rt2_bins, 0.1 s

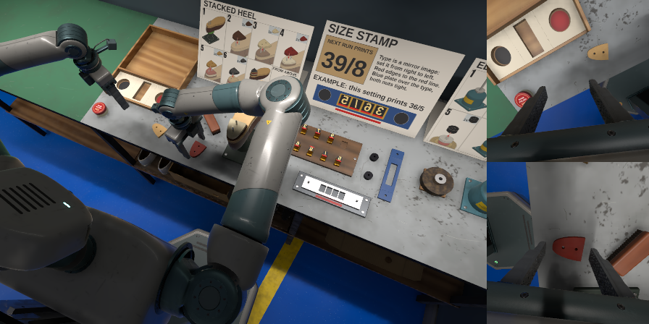R 479 82 38, -1 -1 -100, 98 -22 -1, 80. L 512 363 163, 0 -1 -100, -40 -91 0, 78. Camera 112 -326 991, 35 21 -91, 36 -93 -7

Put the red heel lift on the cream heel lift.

0 128 128 128 128 128 128 96 128 128 128 128 128 128 100
